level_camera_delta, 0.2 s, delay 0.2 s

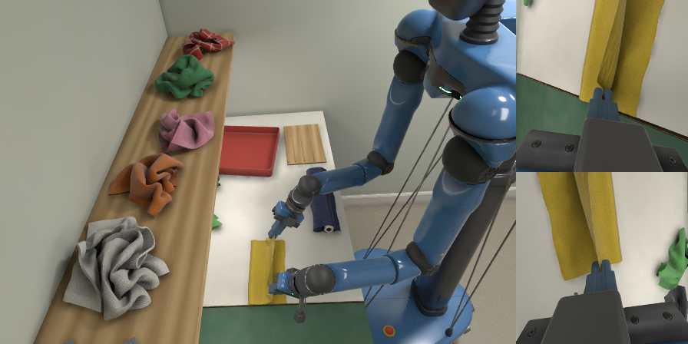R -33 1046 809, -58 78 -24, -80 -60 1, 2. L -35 1046 599, -56 76 33, 80 60 -1, 2. Base. Camera 1855, -5 68 73, 100 8 0

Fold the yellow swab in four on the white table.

R518516499502502502498 L517516500499499502499 B500500500
